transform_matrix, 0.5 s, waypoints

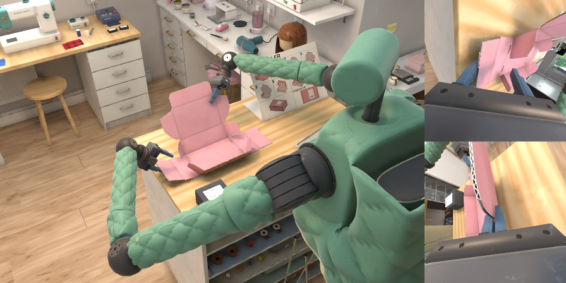R 938 21 178, -33 70 -63, 90 3 -44, 3. L 777 338 63, 2 -71 -71, 2 -71 71, 70. Base. Camera -520 751 1251, 70 -35 -63, -48 -88 -4
right matrix: 0.290 0.897 -0.334 0.938 0.715 0.028 0.699 0.021 0.636 -0.441 -0.633 0.178; gripper: 0.003
left matrix: 1.000 0.023 0.020 0.777 0.031 -0.708 -0.705 0.338 -0.002 0.706 -0.709 0.063; gripper: 0.070
base: 0.000 0.000 0.000

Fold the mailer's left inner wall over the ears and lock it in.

right matrix: 0.289 0.901 -0.324 0.937 0.719 0.019 0.694 0.021 0.632 -0.434 -0.643 0.174; gripper: 0.000
left matrix: 1.000 -0.011 0.007 0.766 -0.003 -0.749 -0.662 0.296 0.013 0.662 -0.749 0.128; gripper: 0.073
